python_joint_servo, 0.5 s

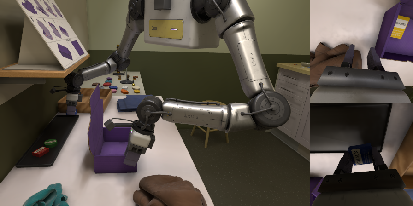R joints -9 42 -11 102 32 -77 41, 359 -415 68, 13 -6 -99, -39 -92 0, 51. L joints 5 39 -40 116 28 -73 14, 378 199 112, 29 -18 -94, -55 -84 -1, 36. Torso joints 492. Base. Camera 703 710 507, -60 -73 -33, -78 62 4
right.servo_j([-0.163, 0.725, -0.200, 1.786, 0.564, -1.335, 0.715])
right.gripper.move(0.051)
left.servo_j([0.089, 0.682, -0.696, 2.021, 0.481, -1.272, 0.240])
left.gripper.move(0.036)
torso.move(0.492)
base.move(0.000, 0.000, 0.000)

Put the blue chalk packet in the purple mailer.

right.servo_j([-0.322, 0.602, -0.289, 2.129, 0.322, -1.523, 0.987])
right.gripper.move(0.050)
